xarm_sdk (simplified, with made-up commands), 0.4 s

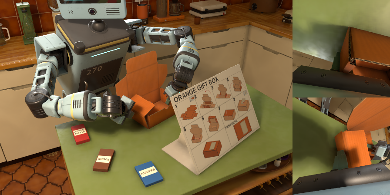R 512 -104 65, -36 66 -66, -3 70 72, 0. L 499 145 20, -44 -1 -90, 3 -100 0, 9. Base. Camera 1363 -688 762, -67 53 -51, 63 77 -2
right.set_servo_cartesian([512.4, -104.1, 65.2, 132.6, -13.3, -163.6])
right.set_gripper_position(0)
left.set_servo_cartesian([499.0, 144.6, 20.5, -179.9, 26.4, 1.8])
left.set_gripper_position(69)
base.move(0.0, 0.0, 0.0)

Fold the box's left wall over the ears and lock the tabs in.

right.set_servo_cartesian([513.0, -113.7, 61.8, 132.4, -14.1, -163.0])
right.set_gripper_position(309)
left.set_servo_cartesian([498.0, 144.5, 9.3, -180.0, 28.5, 1.8])
left.set_gripper_position(33)
base.move(0.0, -0.1, 0.0)
